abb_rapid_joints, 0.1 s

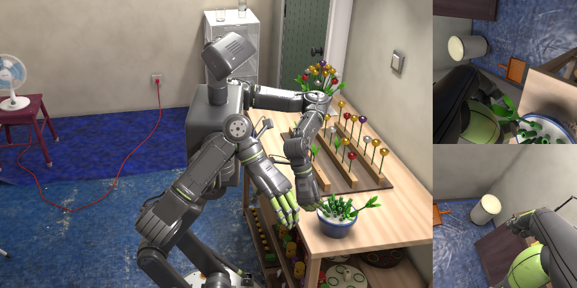R joints 91 112 -32 129 -82 113 -132, 200 -460 433, -1 0 -100, 82 -57 0, 96, tips 15 -12 123, 21 106 124, 4 106 125, -13 107 122, -28 104 102. L joints 87 -3 -92 107 63 -84 0, 348 -116 174, 50 38 -78, 10 87 49, 9, tips 16 -29 124, 15 -62 125, 6 -44 68, -10 -41 60, -21 -40 54. Torso joints 450. Base. Camera 157 -1307 1149, -9 84 -53, 99 10 -2
T_ROB_R: MoveAbsJ [91.2,112.5,-31.9,129.0,-81.6,112.7,-131.8], vmax, fine, tool0;
T_ROB_R: g_MoveTo 96.0;
T_ROB_R: Set_thumb [15.0,-12.0,123.1];
T_ROB_R: Set_index [21.1,105.7,124.2];
T_ROB_R: Set_middle [4.0,106.3,125.3];
T_ROB_R: Set_ring [-12.5,106.7,121.6];
T_ROB_R: Set_little [-28.1,104.4,102.2];
T_ROB_L: MoveAbsJ [87.2,-3.4,-92.5,106.5,63.3,-83.5,0.3], vmax, fine, tool0;
T_ROB_L: g_MoveTo 9.2;
T_ROB_L: Set_thumb [15.8,-28.7,123.9];
T_ROB_L: Set_index [15.4,-61.9,125.5];
T_ROB_L: Set_middle [6.4,-43.8,67.7];
T_ROB_L: Set_ring [-9.6,-41.2,59.9];
T_ROB_L: Set_little [-21.2,-40.5,54.2];
Set_torso [449.6];
Set_base [0.0,0.0,0.0];

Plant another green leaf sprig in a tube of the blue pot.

T_ROB_R: MoveAbsJ [91.3,112.6,-32.3,129.2,-81.6,112.5,-131.8], vmax, fine, tool0;
T_ROB_R: Set_thumb [14.9,-12.0,123.1];
T_ROB_L: MoveAbsJ [85.5,-2.4,-92.9,106.2,61.7,-83.1,-0.9], vmax, fine, tool0;
T_ROB_L: g_MoveTo 0.0;
T_ROB_L: Set_thumb [15.8,-34.7,122.9];
T_ROB_L: Set_index [16.3,-55.5,123.7];
T_ROB_L: Set_middle [6.3,-44.0,67.1];
T_ROB_L: Set_ring [-9.7,-42.2,58.9];
T_ROB_L: Set_little [-21.2,-40.5,53.2];
Set_torso [450.8];
Set_base [0.0,-0.2,0.0];
